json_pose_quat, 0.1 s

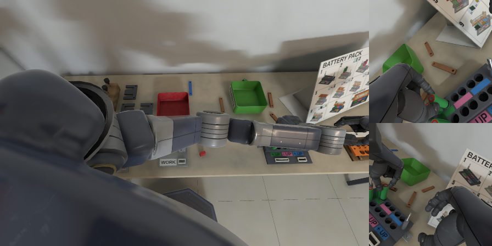R 614 -304 992, -8 33 -94, 55 80 23, 40, tips 15 19 125, 24 74 126, 6 74 125, -10 40 66, -21 39 60. L 547 -144 932, 1 0 -100, -89 -45 -1, 5, tips 15 -33 124, 15 -61 125, 6 -45 63, -10 -42 56, -22 -42 51. Base. Head 34 60. Camera 90 34 1527, 41 27 -87, 55 -83 0
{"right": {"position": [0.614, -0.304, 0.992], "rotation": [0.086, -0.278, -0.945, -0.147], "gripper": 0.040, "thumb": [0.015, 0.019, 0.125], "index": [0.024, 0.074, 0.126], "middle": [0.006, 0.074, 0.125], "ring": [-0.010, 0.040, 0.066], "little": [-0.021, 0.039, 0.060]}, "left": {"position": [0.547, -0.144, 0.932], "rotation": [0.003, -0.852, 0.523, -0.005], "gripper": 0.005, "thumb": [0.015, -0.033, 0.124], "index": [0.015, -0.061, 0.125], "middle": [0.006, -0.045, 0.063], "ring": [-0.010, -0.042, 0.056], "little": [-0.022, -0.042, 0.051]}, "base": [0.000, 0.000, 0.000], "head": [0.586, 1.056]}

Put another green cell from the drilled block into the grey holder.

{"right": {"ring": [-0.010, 0.040, 0.067]}, "left": {"position": [0.548, -0.144, 0.927], "gripper": 0.000, "thumb": [0.016, -0.046, 0.119], "index": [0.018, -0.048, 0.121], "middle": [0.006, -0.044, 0.063], "ring": [-0.010, -0.042, 0.057]}, "head": [0.587, 1.055]}
